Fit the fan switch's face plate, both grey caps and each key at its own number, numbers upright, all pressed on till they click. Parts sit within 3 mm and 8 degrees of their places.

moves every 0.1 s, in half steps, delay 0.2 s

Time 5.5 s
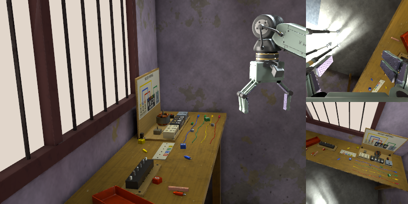C512 R582562503499600498401499489120e643539448

hold
B503498497
B509492489
B518484479
B526475469
B533469461
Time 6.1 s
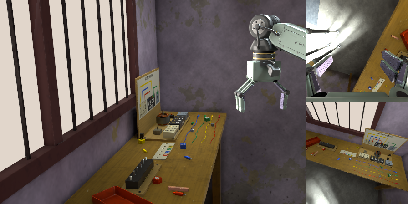C512 R577562510498600499400498492120e636539454

B538464455
B541461451
B541460450
B540461451
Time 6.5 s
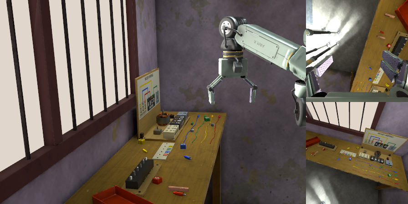C512 R558562542499600499400499505120e610539479

B537464455
B532469460
B527475467
B519482477
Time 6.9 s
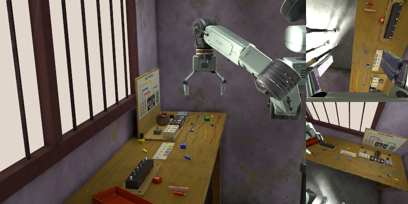C512 R544562579499600499402499519120e586539509

B511490487
hold
hold
hold
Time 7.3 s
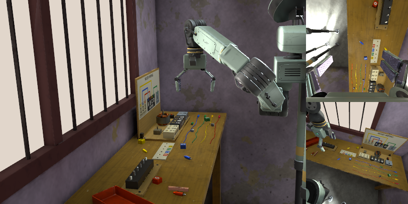C512 R540562592498600498403499524120e579539519

hold
hold
hold
R489508511e502486507
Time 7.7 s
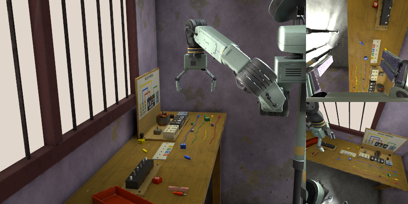C512 R540562591498600499403499524120e579539519

R476518524500500500460e490482515
R461532540500500500460
R449542552500500500460
R441552558500502500460
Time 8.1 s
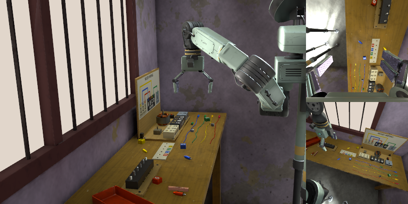C512 R535566596499600499403499524117e576536522

R439556561502502501460
R441562558500500503467e441518540
R444568555500500503500
R447574555
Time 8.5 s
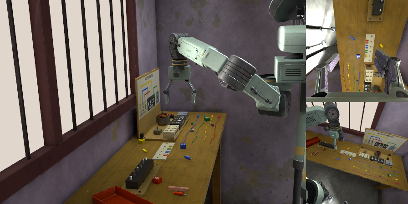C512 R523578608499600498403500524084e563538531

R450578550
R457584542
R463590537
R473586527502502501500
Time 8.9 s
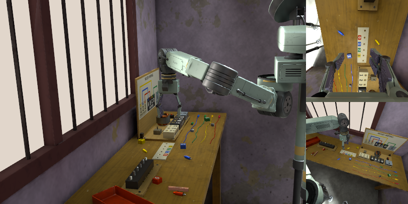C512 R512595619499600498403499525070e552543539

R481580518e475544509
R490562510
R495546506
R499530502
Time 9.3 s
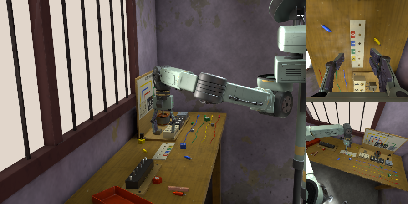C512 R508611624499600499403499526070e546552542

R500518500
R500510500501500498500
R500506500502500497500
hold
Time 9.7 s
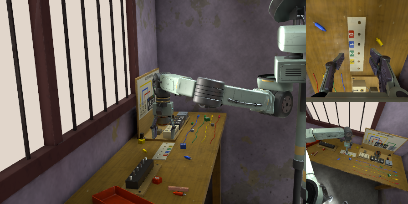C512 R507616624499600499403499525070e546554542

hold
hold
hold
R500516500
R501532498
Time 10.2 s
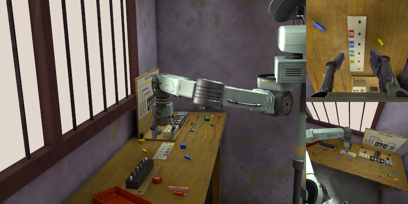C512 R507617624500600500403500525070e546554542

R501540498
R500542500
R500542500
R498534499
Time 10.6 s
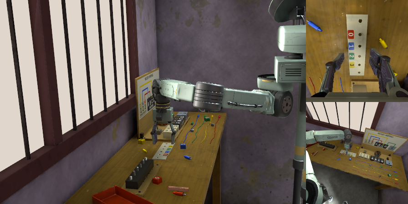C512 R508625624500600500403500525070e545558542

R500524500
R500516500
R500510500
R500506500
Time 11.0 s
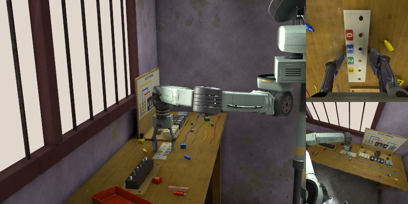C512 R507630624500600500403500525070e544561542

hold
hold
R500500500500500500475
hold
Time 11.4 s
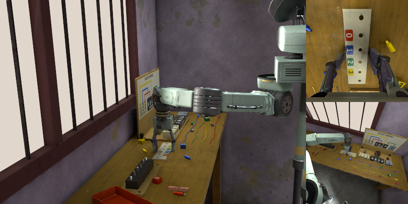C512 R507631624500600500403500525070e544561542

hold
R500500500
hold
hold
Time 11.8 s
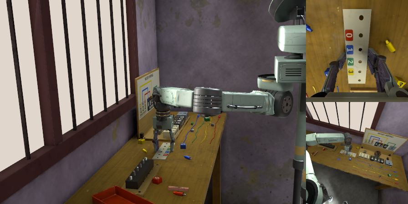C512 R508631624500600500403500525058e544561542

hold
hold
R500482500
R500462500
R500436500500502500500
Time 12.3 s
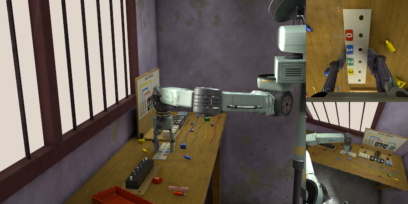C512 R508631624500600500403500525057e544560541

R499418494501504498500e510470497
R500420477500506500500e520470485
R503434454500508500500e532478466
R507454427500510500500
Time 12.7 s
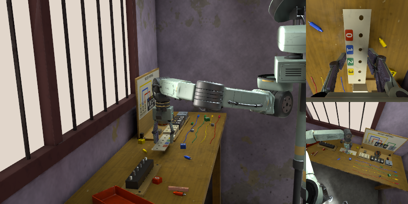C512 R507616623500600500404500527057e547554540

R510474406498510499500
R509490398498508499500
R509498395498508499500
R509500395500510500500
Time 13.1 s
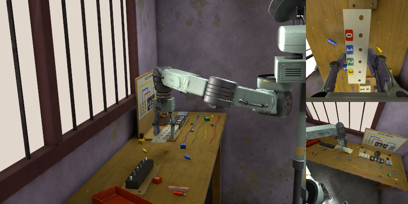C512 R509607606500600500406500534057e559552527

R509500395500510500500
R510500393498508499500e567520451
R510500393498508499500
R509502395500510500500
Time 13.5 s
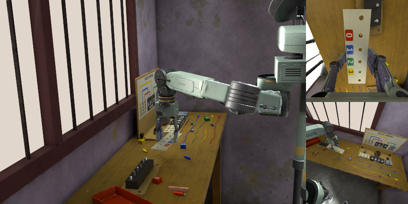C512 R511607582500600501409500541057e574556515

R510500393498510499500
R510500396498508499500
R509500395497508500500
R509502405499508502500
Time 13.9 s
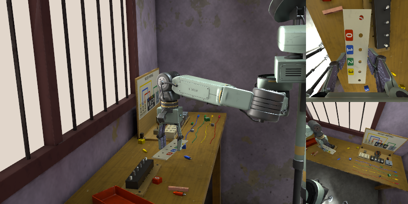C512 R513607559500600501412500547057e589559507

R509502418500510500500
R506502434500510500500
R503504451498508499500
R502504468498508499500
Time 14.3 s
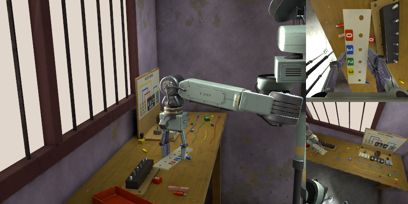C512 R515608539500600501415500553057e598562504

R502504481500506500500
R500502490499504502500
R499502494
hold
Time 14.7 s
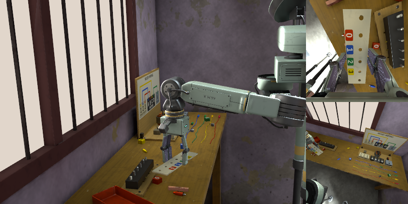C512 R516609533500600501418500557057e600562504

hold
hold
R485500509500496500500
R467500520500492500500e463502509
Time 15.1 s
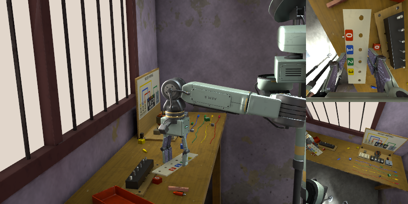C512 R516609533500600500418500558057e600562504

R451502530500486500500e442502515
R437502537500480500500
R433502539500480500500
R431504540499480502500
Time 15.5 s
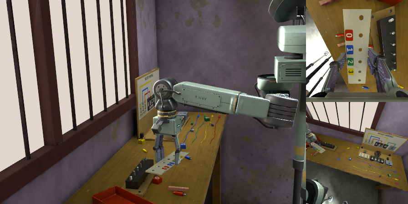C512 R506609539500600500413500549057e589562507

R432508538499480502500
R435510538500480503500
R446514534502482501500
R457518525500484500500
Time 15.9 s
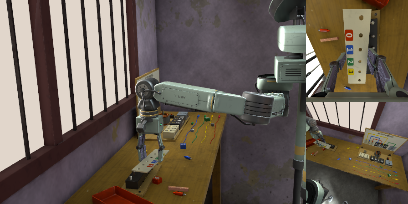C512 R491611547500600500406500535057e574561514

R473518515499490502500
R487516507499494502500
R496512502
R500510500
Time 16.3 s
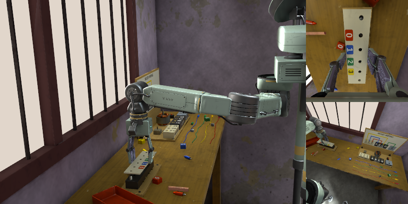C512 R484614551500600500404500527057e568563517

R500508500
R501508498
R500508500
R500508500
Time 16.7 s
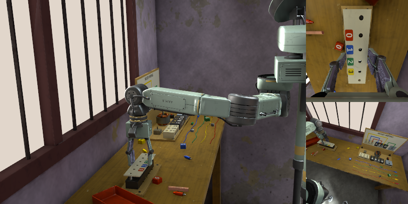C512 R484616551500600500404500527057e568564517

hold
hold
hold
R500504500
R500510500
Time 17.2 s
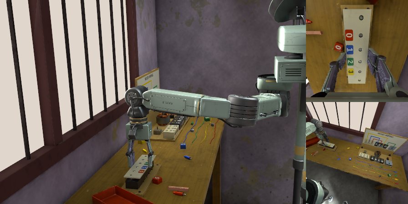C512 R484618551500600500404500527057e568564517

R500512500
R500512500
R500510500
R500506500
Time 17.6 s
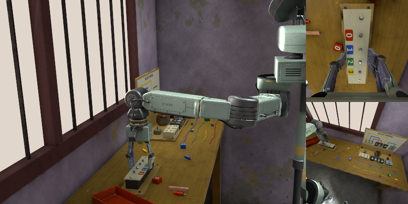C512 R484620551500600500404500527057e568565517

hold
hold
R500504500500500500511
hold
hold
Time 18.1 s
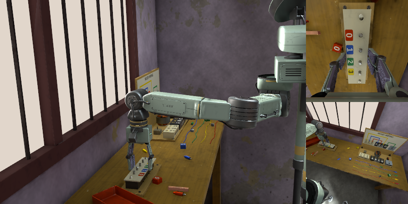C512 R484620551500600500404500527057e568566517

hold
R500488500
R500472500
R505456507500500503500
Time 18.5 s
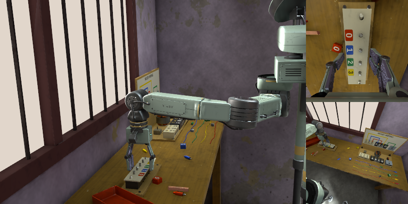C512 R484621551500600500404500527068e568565517

R512448520499504507500
R523456541497506510464
R538470568497510513500
R547484586496510515500e517494491
